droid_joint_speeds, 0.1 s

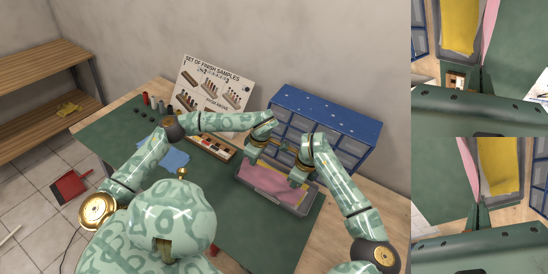R joints 117 27 -90 81 -121 121 105, 560 -139 183, 7 -1 -100, 100 -2 7, 2. L joints 116 8 -88 69 -121 120 109, 560 21 181, 7 0 -100, -100 2 -7, 2. Torso joints 272. Base. Camera -14 -140 884, 58 38 -72, 59 -80 5

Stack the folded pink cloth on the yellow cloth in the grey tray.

[0.00, -0.03, -0.03, -0.12, -0.06, -0.08, -0.08, 0.95, 0.01, -0.15, -0.06, -0.31, -0.02, -0.03, -0.13, 0.95, 0.000, 0.000, 0.000, 0.00]
